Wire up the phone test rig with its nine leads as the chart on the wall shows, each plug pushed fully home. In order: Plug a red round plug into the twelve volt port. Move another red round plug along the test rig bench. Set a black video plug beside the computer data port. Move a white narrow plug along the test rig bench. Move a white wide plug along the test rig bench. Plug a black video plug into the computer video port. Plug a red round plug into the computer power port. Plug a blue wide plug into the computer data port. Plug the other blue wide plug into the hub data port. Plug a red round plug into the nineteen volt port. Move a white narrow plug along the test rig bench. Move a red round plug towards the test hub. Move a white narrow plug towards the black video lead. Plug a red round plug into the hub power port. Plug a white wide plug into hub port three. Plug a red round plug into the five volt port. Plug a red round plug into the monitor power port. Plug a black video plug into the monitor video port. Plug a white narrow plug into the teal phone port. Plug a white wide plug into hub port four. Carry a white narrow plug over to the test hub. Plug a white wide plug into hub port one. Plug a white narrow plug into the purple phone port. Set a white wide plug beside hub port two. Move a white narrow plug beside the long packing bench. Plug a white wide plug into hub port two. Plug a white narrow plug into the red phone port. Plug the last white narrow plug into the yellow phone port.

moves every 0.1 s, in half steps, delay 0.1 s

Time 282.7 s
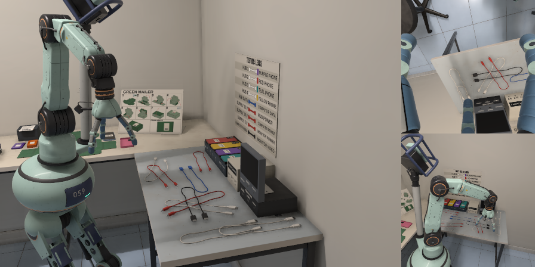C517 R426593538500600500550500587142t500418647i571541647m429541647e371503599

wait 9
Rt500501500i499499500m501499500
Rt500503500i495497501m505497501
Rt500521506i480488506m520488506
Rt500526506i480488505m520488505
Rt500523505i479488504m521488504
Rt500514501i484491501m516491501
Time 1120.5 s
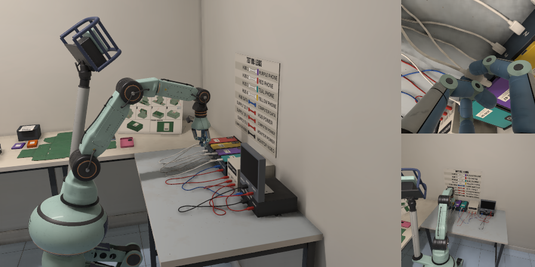C517 R504648678499600500597501525020t500528602i513503634m487503633e428572642

R506504499
hold
R500500500
hold
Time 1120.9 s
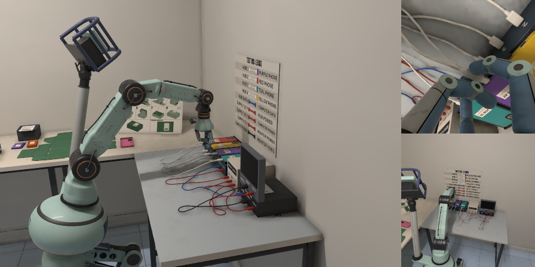C517 R505649678500600500597500524020t500528602i513503634m487503633e428572642

hold
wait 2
R498504513
R496510527
R493518544499504502500
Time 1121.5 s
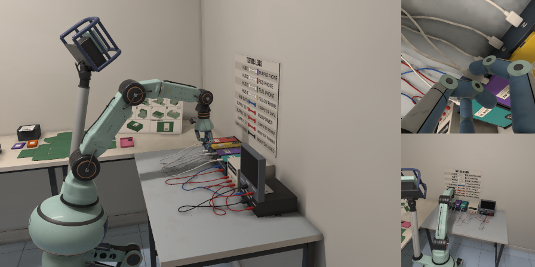C517 R505649680500600500597500525020t500528602i513503634m487503633e428573643

R491520557
R492526563500504500500
R494526560500506500500
R502526538
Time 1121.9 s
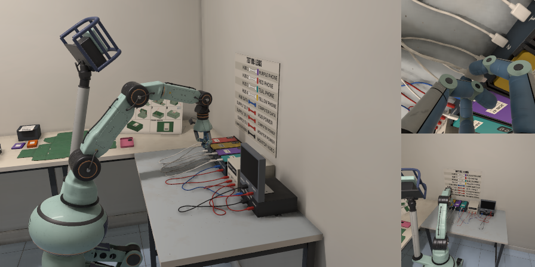C517 R503654692499600500598501521020t500528602i513503634m487503633e431577649

R507522517
R507512505
hold
hold
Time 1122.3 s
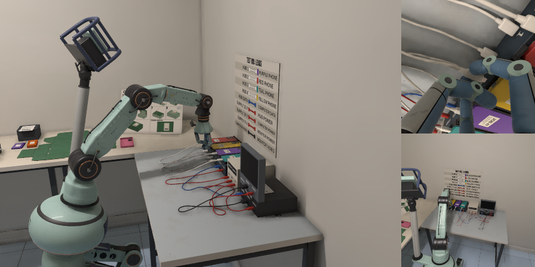C517 R504658696499600500598501520020t500528602i513503634m487503633e433580651

hold
R506500499502502501500
R510500500503504502500
R511500498503504502500
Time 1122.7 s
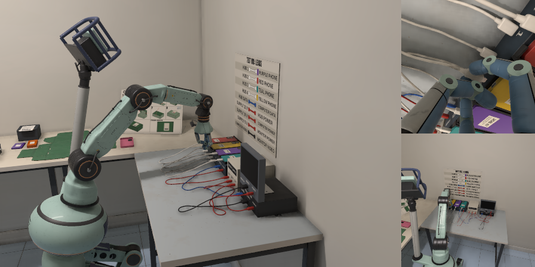C517 R505658696499600500598501520020t500528602i513503634m487503633e433580651

R511498498504504501500
R507498500
R504500501
hold
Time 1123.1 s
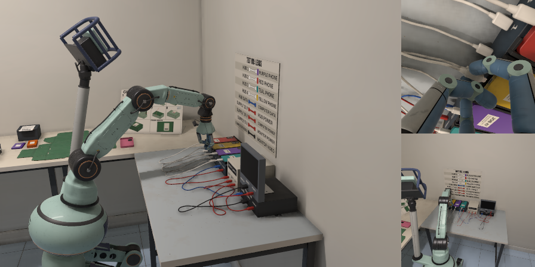C517 R507658696498600503599502517020t500528602i513503634m487503633e435581651

R502500501
hold
R500500500
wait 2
R503500500
R504500501500498500500
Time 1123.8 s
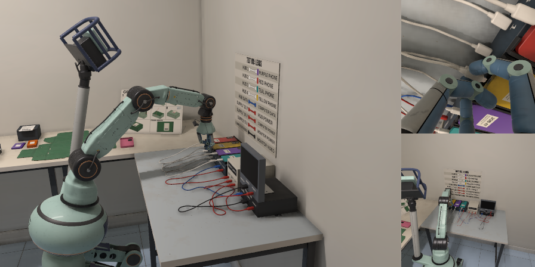C517 R507658696498600503599502517020t500528602i513503634m487503633e435581651

R506500502
R508500503
R509500501507500497500
R509500501515500493500
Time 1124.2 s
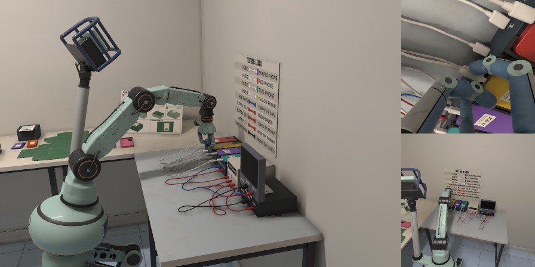C517 R509658696498600503598501518020t500528602i513503634m487503633e436582651

R508500499525502493500
R508500499528502495500
R508500499513502492500
R506500502494500488500
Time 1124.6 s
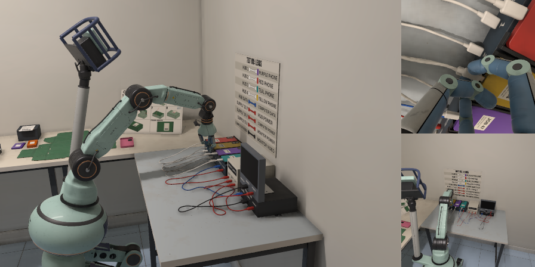C517 R510658696502598519598495517020t500528602i512501633m487502633e433578646

R504500505479500488500
R504500505469500488500
R504502505465500487500
R504502505466500486500
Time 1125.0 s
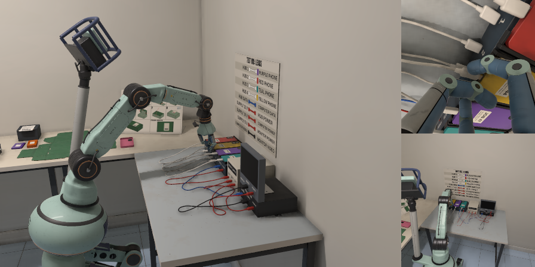C517 R511658696511599503598489518020t500528602i512501633m487502633e432579651

R505500503485500490500
R506500502509500494500
R508500499521498498500
R508500499524498497500
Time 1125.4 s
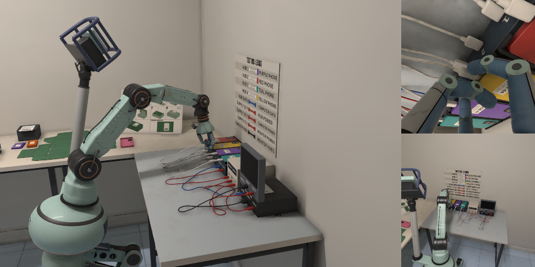C517 R511658697517599498597484519020t500528602i512500633m487501633e430577650

R504500501518500498500
hold
hold
hold
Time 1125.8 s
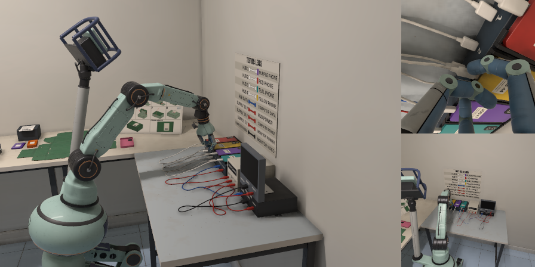C517 R512658697518598508597481518020t500528602i512500633m487501633e429575648

hold
R503498502
hold
R503498502
